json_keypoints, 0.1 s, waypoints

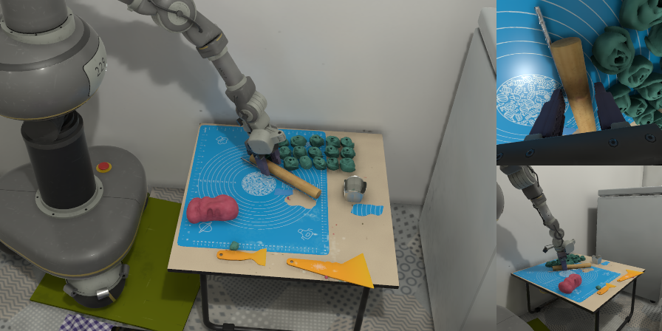R 590 93 24, 27 2 -96, 57 80 17, 43. Camera 624 -1270 1283, -5 73 -68, 100 8 1
{"arm": {"points": [558.1, 91.0, 140.0, 572.0, 67.9, 18.9, 608.0, 118.1, 29.7]}}

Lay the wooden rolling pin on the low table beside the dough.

{"arm": {"points": [558.8, 90.9, 138.5, 584.3, 84.2, 20.9, 597.2, 102.4, 24.8]}}
